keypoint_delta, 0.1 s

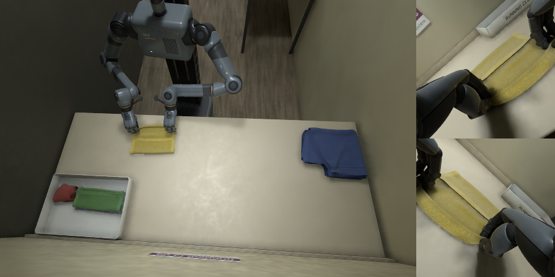R -474 1178 567, 1 100 -2, 10 -2 -99, 1, tips 18 41 121, 24 58 124, 6 58 124, -13 54 121. L -271 1178 571, -1 100 -2, 8 2 100, 0, tips 18 -44 120, 25 -60 124, 6 -59 123, -13 -57 121. Base. Camera 1196, -3 92 39, 100 4 0

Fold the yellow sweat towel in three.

R499505498501501498500501507t502520492i499483493m500493497r500499500 L500504498502501502502501502t502483493i499514495m500506498r500502500 B500500500
